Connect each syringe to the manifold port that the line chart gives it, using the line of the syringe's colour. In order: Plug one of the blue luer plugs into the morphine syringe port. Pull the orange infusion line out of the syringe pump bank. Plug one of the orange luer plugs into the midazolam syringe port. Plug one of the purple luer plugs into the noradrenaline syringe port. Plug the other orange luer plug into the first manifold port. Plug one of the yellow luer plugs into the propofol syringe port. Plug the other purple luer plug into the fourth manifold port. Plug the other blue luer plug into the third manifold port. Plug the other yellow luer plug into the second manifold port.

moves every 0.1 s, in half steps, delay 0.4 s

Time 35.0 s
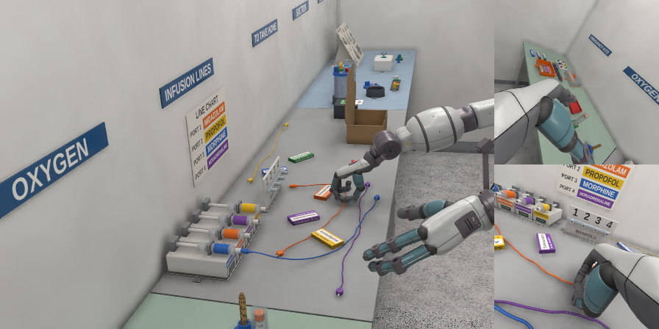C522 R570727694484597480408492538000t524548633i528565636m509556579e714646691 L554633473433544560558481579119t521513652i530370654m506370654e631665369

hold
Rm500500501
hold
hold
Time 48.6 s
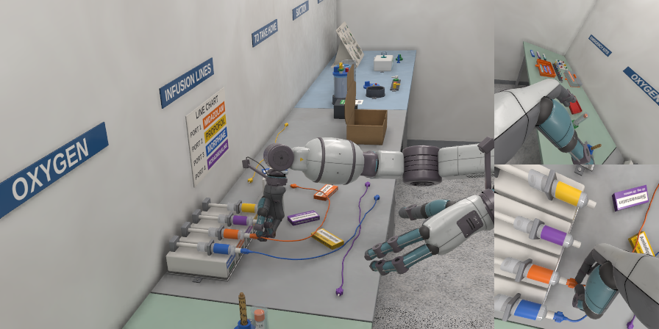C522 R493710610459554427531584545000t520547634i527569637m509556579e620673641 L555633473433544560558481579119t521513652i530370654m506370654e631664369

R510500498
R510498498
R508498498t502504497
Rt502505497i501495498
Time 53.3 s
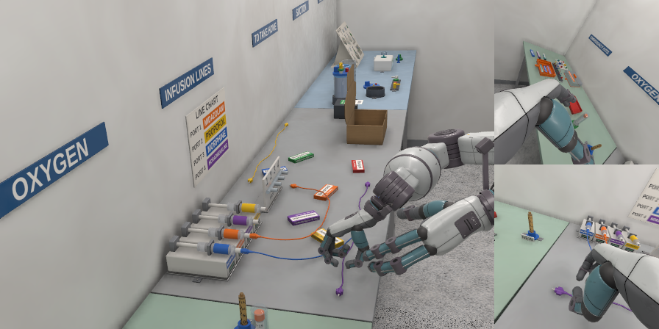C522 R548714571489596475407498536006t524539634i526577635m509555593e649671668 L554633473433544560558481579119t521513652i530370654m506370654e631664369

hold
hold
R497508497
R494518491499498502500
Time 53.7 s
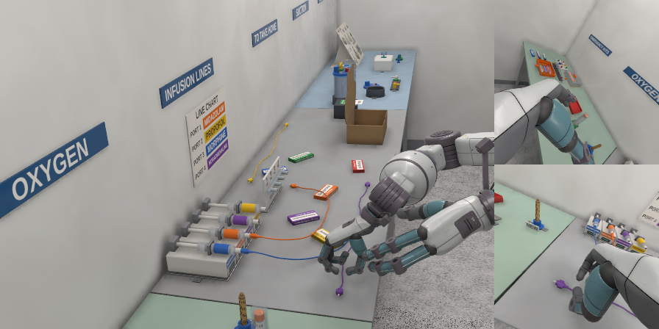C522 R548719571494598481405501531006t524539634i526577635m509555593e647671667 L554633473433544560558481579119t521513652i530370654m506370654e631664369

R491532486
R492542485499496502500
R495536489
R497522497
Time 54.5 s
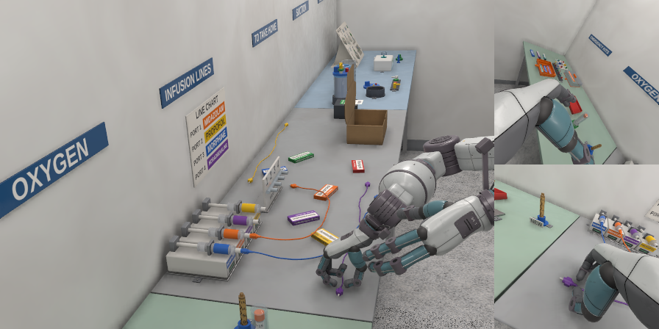C522 R546727568493598480404500529006t524539634i526577635m509555593e646676665 L554633473433544560558481579119t521513652i530370654m506370654e631664369

hold
hold
Rt500501500i500499500
Rt500504500i500495500
hold
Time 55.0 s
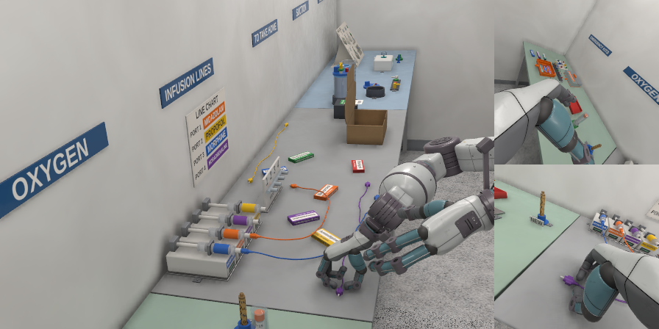C522 R546729568493598480404499529006t524540633i526577635m509555593e647677664 L554633473433544560558481579119t521513652i530370654m506370654e631664369

Ri501495500
Rt500502501i501495500
Rt500502501i501495500
Rt500503501i500495500
Rt500503501i500495500
Rt500500501i500501500
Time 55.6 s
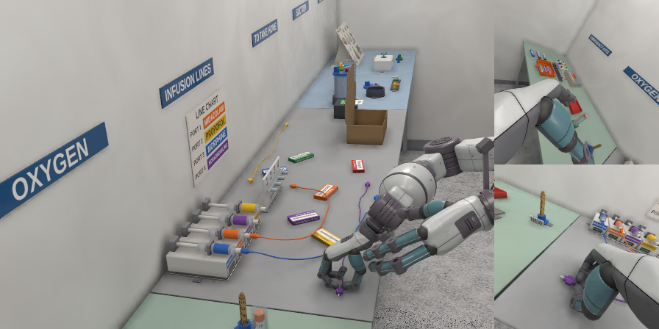C522 R546729568493598480404499529000t524544632i527571635m509555593e647677664 L554633473433544560558481579119t521513652i530370654m506370654e631664369

Rt500501499i500498498m500500499
Rt501504498i501495497m500500496
Rt501506498i501493497
Rm500500496
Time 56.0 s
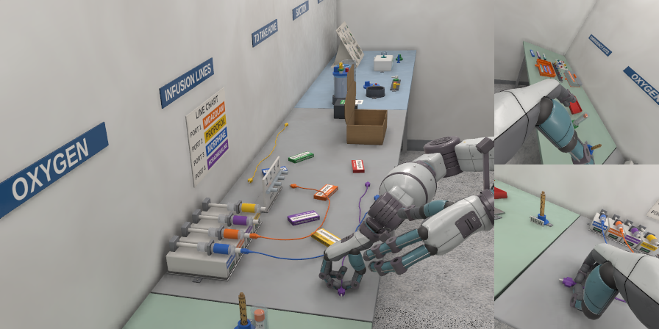C522 R546729567493598480404499529000t524546633i527567636m509555593e647677664 L554633473433544560558481579119t521513652i530370654m506370654e631664369

R500500500m500500496
R500490500m500500496
R498476500t501503499i501496499m500500496
R501460504495506503500t500503499i500497499m500500496
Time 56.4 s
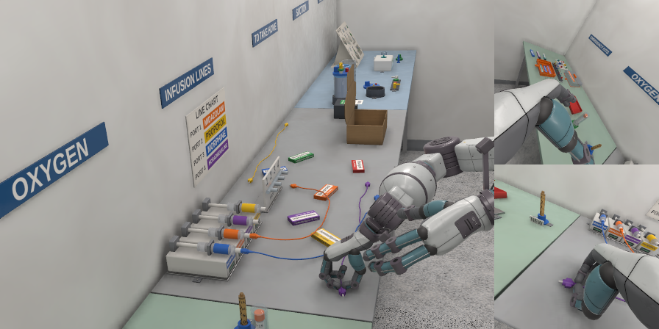C522 R546729568493598480404499529000t524546632i528566635m509555590e647677664 L554633473433544560558481579119t521513652i530370654m506370654e631664369

R502450508488516509500t500502499
R501442514481526515500t500503499
R501434522475534518500
R499428533473540517500i501496498
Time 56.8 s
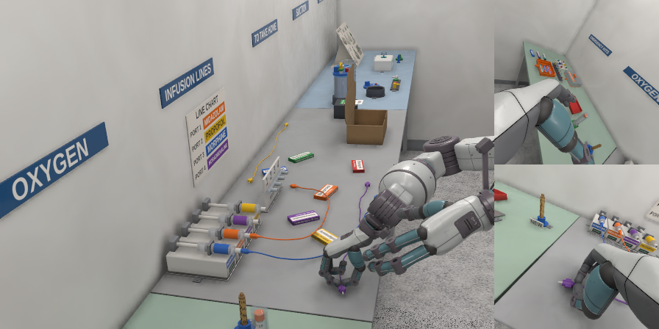C522 R546726568493598480404499529000t524546633i528566635m509555585e646676665 L554633473433544560558481579119t521513652i530370654m506370654e631664369

R495426540473542515500t501504498
R492424545474542510500
R490420547474542504500
R489414550473542500500
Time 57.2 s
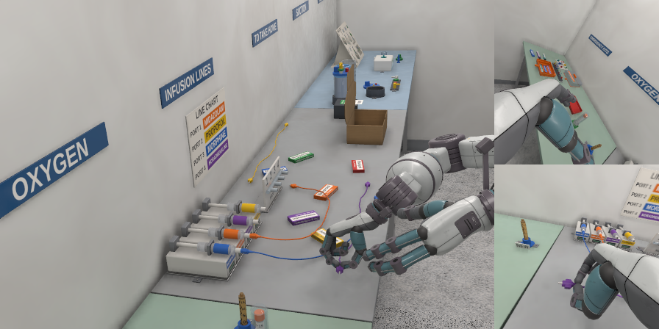C522 R546711571476592468414495550000t524546634i528566636m509555582e651675668 L554633473433544560558481579119t521513652i530370654m506370654e631664369

R487412550474542496500m500500501
R486410553475542489500
R483408557474542485500e470460495
R478418565474540484500
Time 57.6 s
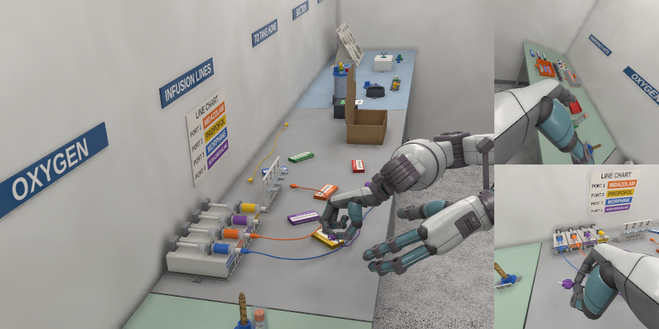C522 R543694581459582460434504575000t524546633i528566636m509555582e655674671 L554633473433544560558481579119t521513652i530370654m506370654e631664369

R468430575473540482500t501505498i501495498m500500499
R459470581474538477500
R453520581474538477500
R452562569474536475500
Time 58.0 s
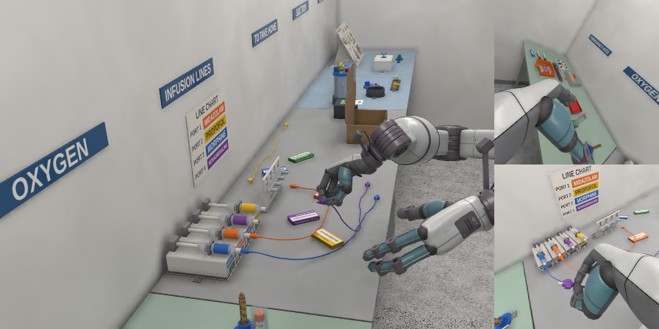C522 R540674593451577458462525589000t524546633i528566636m509555583e651667671 L554633473433544560558481579119t521513652i530370654m506370654e631664369

R455586556475534473500
R459596546475532471500m500500501
R462598540474530469500
R460596540474528467500
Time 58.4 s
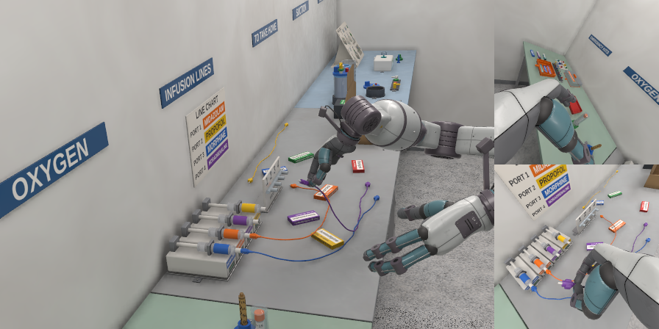C522 R531672610452576456494547588000t524546633i528565636m509555582e647664669 L554633473433544560558481579119t521513652i530370654m506370654e631664369

R456594541474526467500
R451578538477524470500e447490459
R444558532482518475500e442476454
R446532525491512486500
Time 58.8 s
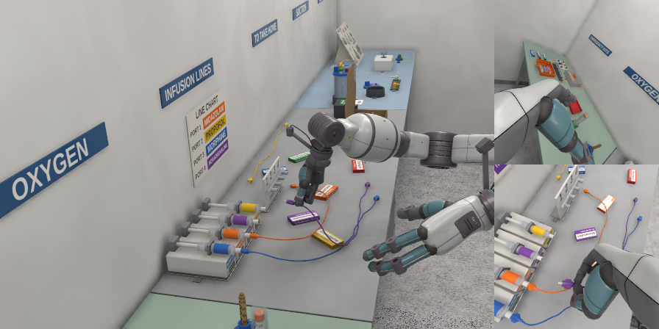C522 R523693620459577451526562574000t524546633i528565636m509555583e641670663 L554633473433544560558481579119t521513652i530370654m506370654e631664369

R457520516
R472506511
R489502505502500501500
Rm500500501
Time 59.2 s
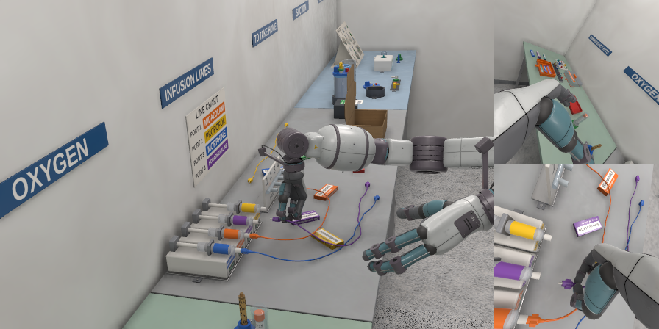C522 R512708627467575443550565557000t524546633i528565636m509555583e630669653 L554633473433544559558481579119t521513652i530370654m506370654e630664369

Rt500504499i500496498m500500499
Rt500503499i500497498m499500500
R499500502500500498500
R495498503498500492500m500500501
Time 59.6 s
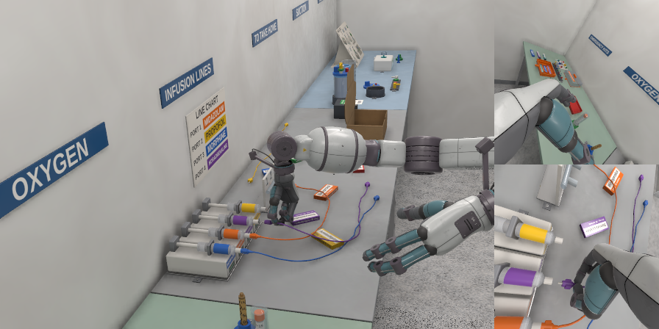C522 R507710629468575443551565556000t524546633i528565636m509555583e624667648 L554633473433544560558481579119t521513652i530370654m506370654e631664369

R492498502498500490500
R494498499498500492500
R494500501499500494500
R495498503
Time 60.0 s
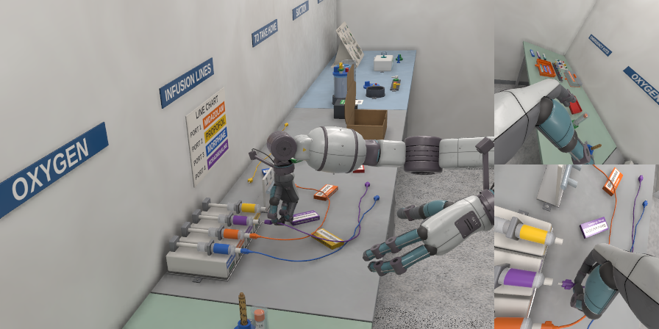C522 R507710629468576443552564556000t524546634i528565636m508555583e623667648 L554633473433544560558481579119t521513652i530370654m506370654e631665369

hold
hold
R500500500
R498500500500504500500
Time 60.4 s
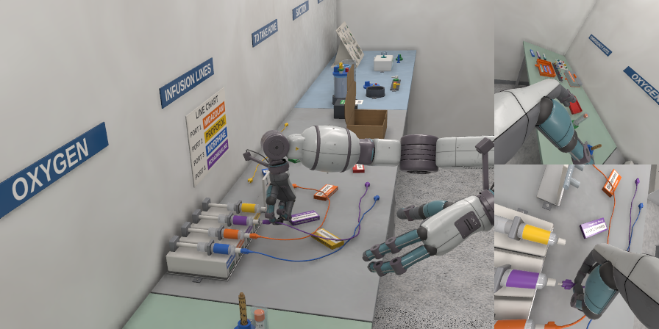C522 R505709630473576442556562555000t524546634i528565636m509555584e619664643 L554633473433544560558481579119t521513652i530370654m506370654e631665369

R494502501
R492502502500502502500
R490500502
R491498504
R489498505
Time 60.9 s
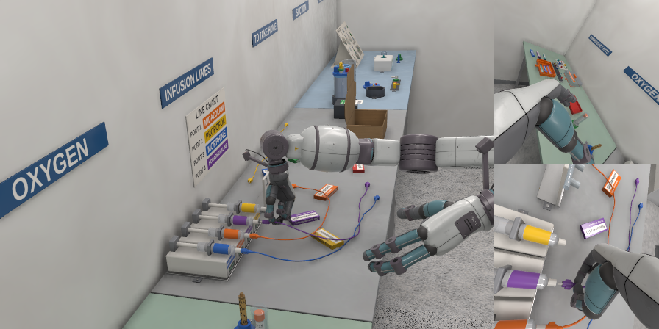C522 R505709630472576442556562555000t524546634i528565636m509555584e618664643 L554633473433544560558481579119t521513652i530370654m506370654e631664369

R490500502t502504498i501496498
Rm500500499
Rt503505498i501495498m500500498
Ri501495497m500500497
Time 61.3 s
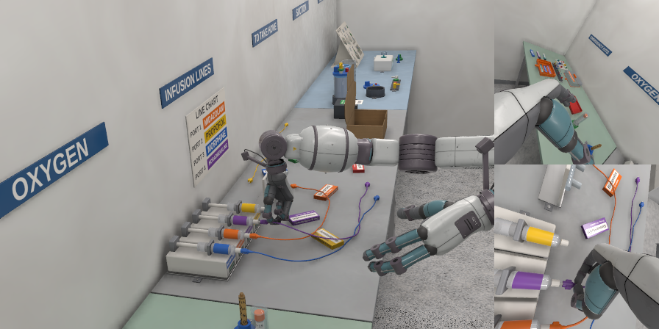C522 R503709630471576442556562554000t523546634i528566636m509555584e617663641 L554633473433544560558481579119t521513652i530370654m506370654e631665369

Rt503506497
R491500504t503507497i501494497m500501498
R487502505500500502500m500501498
R485502506497498505500
